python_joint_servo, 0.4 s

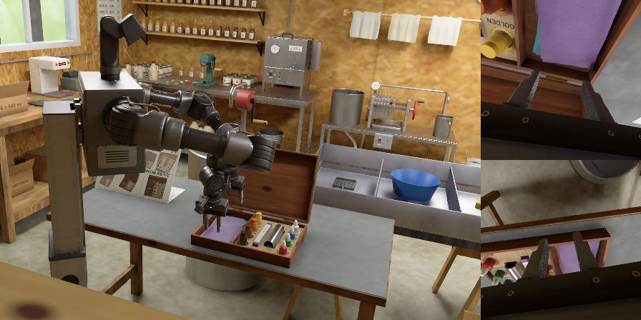R joints 81 22 -116 122 -60 -30 130, 383 -122 148, 11 16 -98, -81 58 0, 37. L joints 81 9 -116 78 -68 -18 31, 566 153 119, 20 19 -96, -75 66 -2, 63. Torso joints 901. Base. Camera -103 -1531 924, 36 88 -32, 93 -36 6
right.servo_j([1.408, 0.386, -2.022, 2.134, -1.043, -0.525, 2.260])
right.gripper.move(0.037)
left.servo_j([1.413, 0.151, -2.032, 1.366, -1.188, -0.312, 0.541])
left.gripper.move(0.063)
torso.move(0.901)
base.move(0.000, 0.000, 0.000)

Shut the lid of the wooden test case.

right.servo_j([1.467, 0.533, -2.037, 2.153, -1.019, -0.443, 2.117])
right.gripper.move(0.040)
left.servo_j([1.551, 0.256, -2.012, 1.703, -1.192, -0.454, 0.527])
left.gripper.move(0.060)
